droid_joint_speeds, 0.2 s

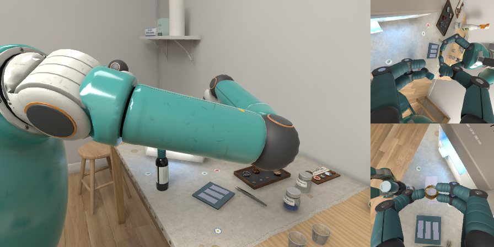R joints 45 71 -23 104 99 -73 47, 482 -249 912, 14 55 -82, 96 -26 -1, 18, tips 0 -21 130, 12 14 130, -12 15 131. L joints 85 27 -53 83 -87 61 -35, 493 -156 966, -5 -73 -68, -11 -67 73, 23, tips 0 21 129, 12 -19 130, -12 -19 130. Torso joints 453. Base. Camera -203 -515 1226, 88 34 -33, 36 -93 1

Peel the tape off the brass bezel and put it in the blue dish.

[0.00, 0.00, 0.00, 0.00, 0.00, 0.00, 0.00, 0.98, 0.000, 0.000, 0.000, 0.000, 0.000, 0.000, 0.000, 0.000, 0.000, -0.04, -0.23, 0.21, -0.57, 0.49, 0.20, -0.81, 0.82, 0.000, 0.000, 0.000, 0.000, 0.000, 0.000, 0.000, 0.000, 0.000, 0.000, 0.000, 0.000, 0.00]
